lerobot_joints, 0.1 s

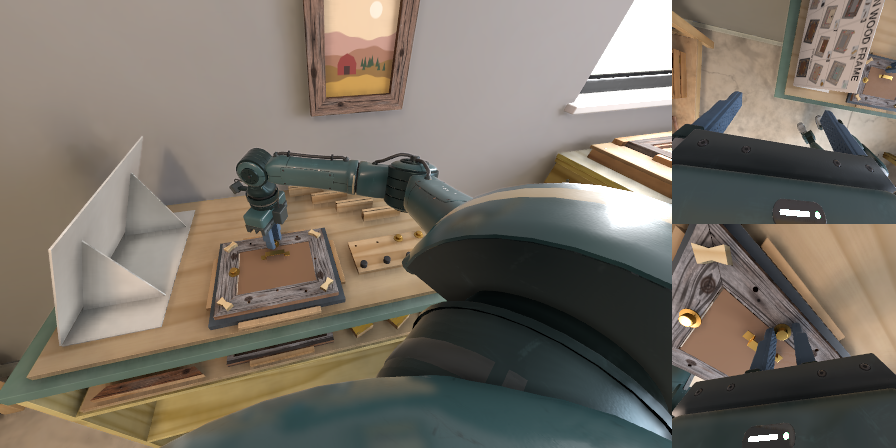R joints 64 43 -68 83 71 -91 8, 522 -269 56, 0 -1 -100, 46 -89 1, 24. L joints 112 35 -79 59 96 -99 -6, 596 253 415, 29 -19 -94, -56 -83 -1, 110. Torso joints 447. Base. Head -45 42. Camera 88 -59 522, 52 -53 -67, -71 -71 0
{"right_j1.pos": 64.2, "right_j2.pos": 43.3, "right_j3.pos": -68.2, "right_j4.pos": 83.1, "right_j5.pos": 70.8, "right_j6.pos": -91.2, "right_j7.pos": 8.4, "right_grip.pos": 21, "left_j1.pos": 111.9, "left_j2.pos": 35.3, "left_j3.pos": -79.4, "left_j4.pos": 59.3, "left_j5.pos": 96.5, "left_j6.pos": -99.1, "left_j7.pos": -6.4, "left_grip.pos": 100, "t1.pos": 447.0, "forward.pos": 0.0, "left.pos": 0.0, "turn_left.pos": 0.0, "pan.pos": -45.1, "tilt.pos": 42.1}

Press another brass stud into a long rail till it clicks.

{"right_j1.pos": 64.0, "right_j2.pos": 43.3, "right_j3.pos": -68.1, "right_j4.pos": 82.9, "right_j5.pos": 71.1, "right_j6.pos": -91.1, "right_j7.pos": 8.3, "right_grip.pos": 22, "left_j1.pos": 111.9, "left_j2.pos": 35.3, "left_j3.pos": -79.5, "left_j4.pos": 59.4, "left_j5.pos": 96.5, "left_j6.pos": -99.0, "left_j7.pos": -6.3, "left_grip.pos": 100, "t1.pos": 447.1, "forward.pos": 0.0, "left.pos": -0.2, "turn_left.pos": 0.0, "pan.pos": -44.9, "tilt.pos": 42.1}
